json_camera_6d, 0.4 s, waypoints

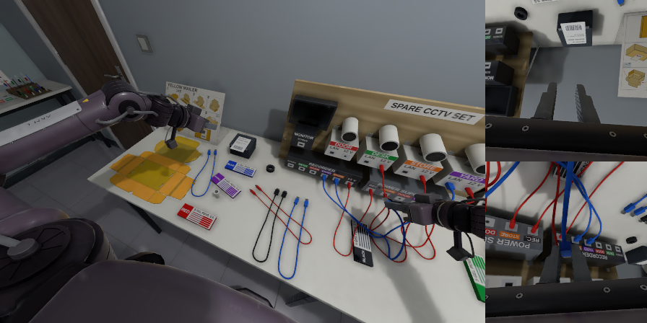R 484 138 528, -10 7 99, -99 11 -11, 14. L -119 -135 609, 50 -2 87, -78 -45 44, 25. Base. Head 24 46. Camera 660, 0 -69 -72
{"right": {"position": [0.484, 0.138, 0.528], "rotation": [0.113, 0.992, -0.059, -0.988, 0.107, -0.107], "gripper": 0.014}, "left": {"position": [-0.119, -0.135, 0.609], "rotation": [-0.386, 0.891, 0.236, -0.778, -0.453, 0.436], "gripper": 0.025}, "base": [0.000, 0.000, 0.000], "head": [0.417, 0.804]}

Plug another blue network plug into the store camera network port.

{"right": {"position": [0.552, 0.079, 0.554], "rotation": [-0.210, 0.977, -0.045, -0.960, -0.198, 0.196], "gripper": 0.000}, "left": {"position": [-0.119, -0.135, 0.609], "rotation": [-0.386, 0.892, 0.236, -0.777, -0.452, 0.437], "gripper": 0.025}, "base": [0.000, 0.000, 0.000], "head": [0.417, 0.804]}
